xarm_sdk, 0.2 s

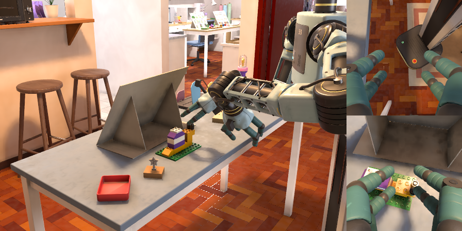R 491 -68 924, 72 -21 -66, -27 -96 1, 28, tips 19 -22 131, 19 22 131, -19 22 131, -19 -22 131. L 294 158 952, -32 -52 -79, -86 51 0, 58, tips 19 37 131, 19 -37 131, -19 -37 131, -19 37 131. Base. Camera 363 1147 1353, 15 -93 -33, -99 -15 -1
right.set_servo_cartesian([491.2, -67.9, 923.9, 178.8, -48.8, -14.8])
right.set_gripper_position(210)
right.move_thumb(18.6, -22.1, 131.1)
right.move_index(18.6, 21.7, 131.0)
right.move_middle(-18.6, 22.2, 131.1)
right.move_ring(-18.6, -22.3, 131.0)
left.set_servo_cartesian([293.9, 158.0, 951.9, 179.9, -37.8, -120.9])
left.set_gripper_position(439)
left.move_thumb(18.6, 37.0, 130.9)
left.move_index(18.6, -36.9, 131.4)
left.move_middle(-18.6, -36.8, 131.4)
left.move_ring(-18.6, 36.7, 131.1)
base.move(0.0, 0.0, 0.0)

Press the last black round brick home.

right.set_servo_cartesian([491.1, -63.6, 917.1, 178.9, -48.8, -14.8])
right.move_thumb(18.5, -22.1, 131.1)
right.move_index(18.6, 21.6, 130.9)
right.move_middle(-18.6, 22.1, 131.2)
left.set_servo_cartesian([294.0, 158.1, 952.0, 180.0, -37.8, -120.9])
left.set_gripper_position(443)
left.move_thumb(18.6, 37.2, 131.0)
left.move_index(18.6, -36.6, 131.3)
left.move_middle(-18.6, -37.1, 131.4)
left.move_ring(-18.6, 37.0, 131.1)
base.move(0.0, 0.2, 0.0)
